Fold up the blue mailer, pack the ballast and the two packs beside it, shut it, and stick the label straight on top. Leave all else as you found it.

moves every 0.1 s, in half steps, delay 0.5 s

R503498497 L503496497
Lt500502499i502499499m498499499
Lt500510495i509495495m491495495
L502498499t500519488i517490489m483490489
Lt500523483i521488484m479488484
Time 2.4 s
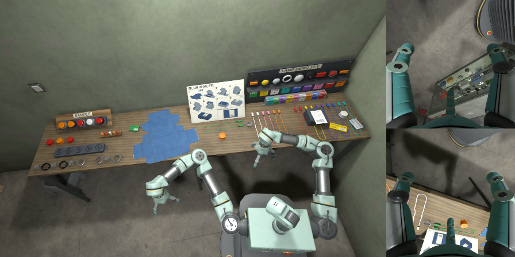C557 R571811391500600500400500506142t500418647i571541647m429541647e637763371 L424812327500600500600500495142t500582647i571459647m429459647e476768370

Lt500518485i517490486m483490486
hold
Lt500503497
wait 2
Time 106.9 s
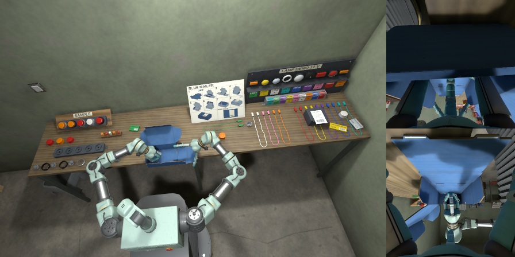C557 R451834417426567495472463412142t500391627i596555629m404555629e531810361 L398844413532594508448510585003t500510646i508496646m491495647e321787370

hold
Lt500513505
Li512494505
hold
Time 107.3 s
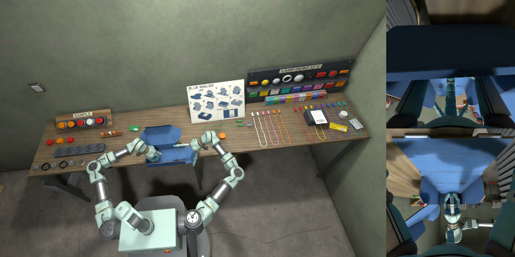C557 R450835417426567495472463412142t500391627i596555629m404555629e528809361 L398844413532594508448511585003t500510646i508496646m491495647e321787369

hold
R490494498t500504503i496498503m504498503 L499498498500500500500
R483490498t500505503i494496505m506496505 Lt500513504
R475486497t500503502i497498502m503498502 L499500498t500512504
R471484495t500505504i497498501m503498501
R469484494t500504504i497498501m503499501 Lt500505502i508496504
R465486495t500504504i496498502m504498502 Lt500503501i507496503
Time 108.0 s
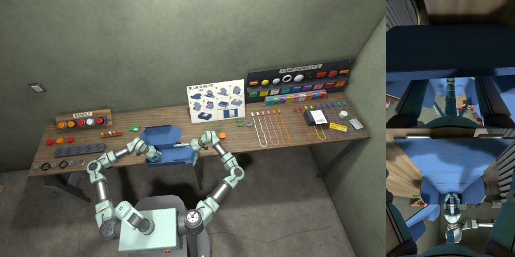C557 R450835417426567495472462412142t500391628i595555629m405555629e528809361 L398844413532595508448511584004t500510647i509495646m491495647e321787369

R449490494i496498503m504498503 Lt500502501
R434494494t500510505i487492508m514492508 Lt500500501i506497503
R445496495t500503502i497499502m503499502 Lt500499500i505497502
R470496498t500508505i490494506m510494506 Lt500498500
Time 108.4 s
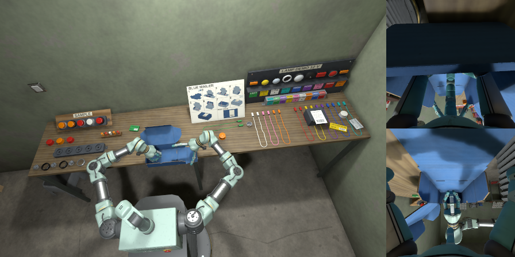C557 R446833417426567495472462412142t500398632i589551633m411551633e527809362 L399843414532594508448511584011t500516649i512494648m491495647e321786369

R493496498t500511506i485492507m514492507 Lt500497499i504498502
R503496497 Lt500497499i504499502
R506498498t500511505i485491507m514492506 Lt500497499
R506498498t500495499i494497503m497502501 Lt500497499i504499502
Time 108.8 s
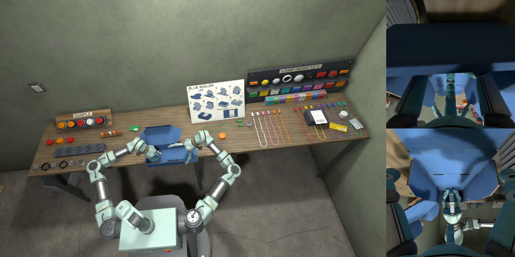C557 R437832417426567495472462412142t500405637i581546639m420546639e523809365 L398843414532594508448511584010t500515649i511493648m491495647e321786369

R504498499t500496500i496498502 Li504499502
R504498499t500495498i492496502m507496501 Li504499501
R504498499t500507502i482490504m522487504
Rt500514505i473484504m531482504
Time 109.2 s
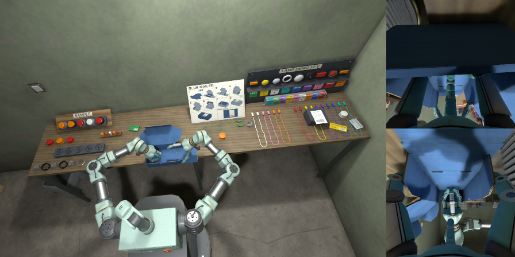C557 R437831416426567495472463412142t500416643i569540645m433539646e523809366 L398843413532595508448511584007t500512648i510494648m491495647e321787369

R502498499t500514505i478487503m522487502 L499500498
R500500497t500510503i486492501 Li504499502
R500500497t499500500i501500500m499500500
R500502497i502500499m498501499 Lt500500499
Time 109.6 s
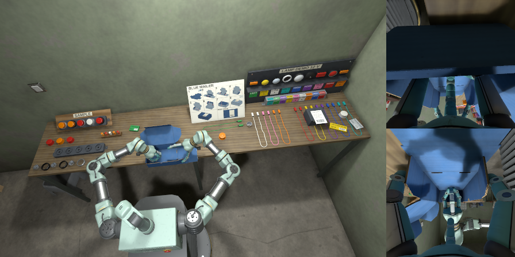C557 R438832417426567495472463412138t500413643i563536647m439535648e523809365 L398844413532595507447511584005t500510647i509494647m491495647e321787369

Rt500498500i501500500m499501500
R500504497t500502500i498499500m502499500
Li503499502
R502502499t500512501i505503498m500500497 Lt500500501
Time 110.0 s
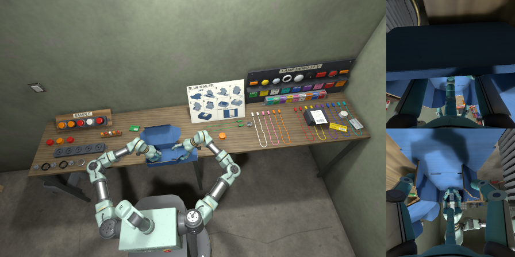C557 R439832417426567495472463412101t500424647i546526650m460523650e523809365 L398844413532595508447511584005t500510647i509495647m491495647e321787369

R502502499503500500500t500519501i497498498m507496496
Rt500522501i488492498m513492495
R500500497t500520500i476486497m518489494
R500500497t500510500i481490498m511494497 Li503498502
